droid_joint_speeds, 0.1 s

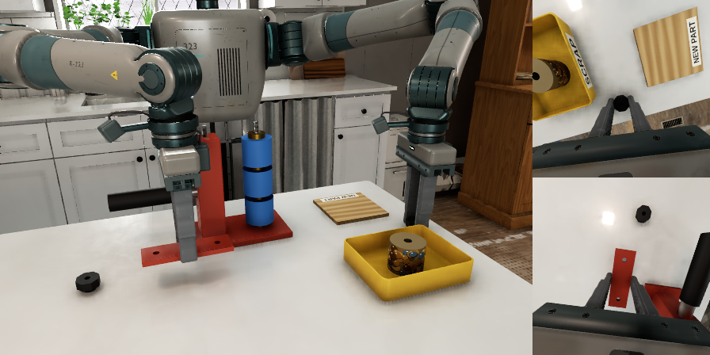R joints 93 22 -96 78 94 -86 -40, 704 -111 65, 0 0 -100, -100 -9 0, 44. L joints 107 44 -125 94 -79 67 130, 639 327 16, 0 0 -100, -100 6 0, 32. Torso joints 724. Base. Camera 1287 -101 388, -92 19 -35, 21 98 -2

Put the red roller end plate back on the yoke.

[0.30, -0.02, 0.11, -0.02, 0.23, -0.28, 0.01, 0.74, -0.02, 0.00, 0.00, -0.01, -0.01, -0.01, 0.00, 0.99, 0.009, 0.000, 0.000, 0.00]
